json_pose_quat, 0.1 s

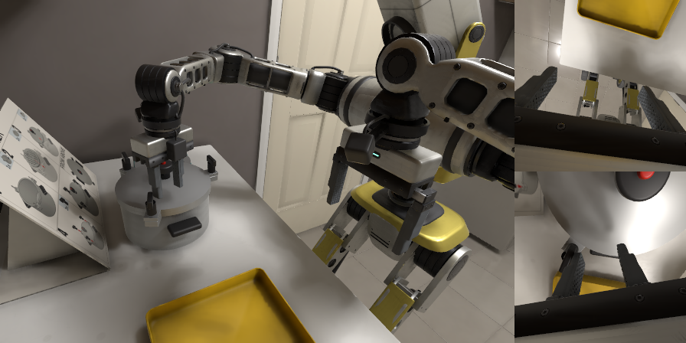R 509 -198 170, 0 1 -100, -90 -43 0, 45. L 319 130 255, 0 0 -100, 0 -100 0, 110. Base. Camera 638 317 501, -49 -72 -49, -85 52 7
{"right": {"position": [0.509, -0.198, 0.170], "rotation": [0.002, -0.845, 0.535, 0.002], "gripper": 0.045}, "left": {"position": [0.319, 0.130, 0.255], "rotation": [0.000, 1.000, 0.000, 0.001], "gripper": 0.110}, "base": [0.000, 0.000, 0.000]}

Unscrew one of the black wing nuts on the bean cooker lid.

{"right": {"position": [0.533, -0.220, 0.170], "rotation": [0.002, -0.852, 0.524, 0.002]}, "left": {"position": [0.320, 0.130, 0.254]}}
